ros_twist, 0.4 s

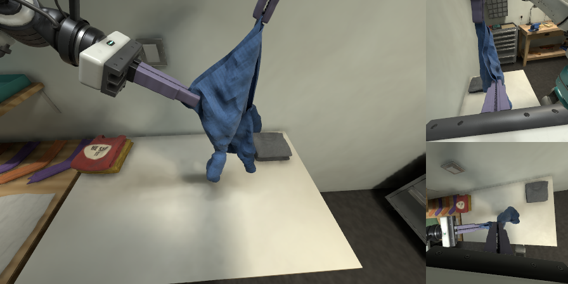R 473 -60 535, 15 31 -94, -12 -94 -32, 3. L 436 60 400, 10 -85 -52, -99 -12 0, 3. Base. Head 3 46. Camera 151 4 566, 70 4 -72, 5 -100 0

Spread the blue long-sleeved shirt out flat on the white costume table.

right_twist: {linear: {x: -0.006, y: 0.001, z: 0.003}, angular: {x: 0.11, y: 0.34, z: -0.52}}
right_gripper: {position: 0.006}
left_twist: {linear: {x: -0.003, y: 0.051, z: 0.056}, angular: {x: 0.23, y: 0.03, z: -0.01}}
left_gripper: {position: 0.000}
cmd_vel: {linear: {x: 0.000, y: 0.000}, angular: {z: 0.000}}
head: {pan: 0.00, tilt: 0.00}
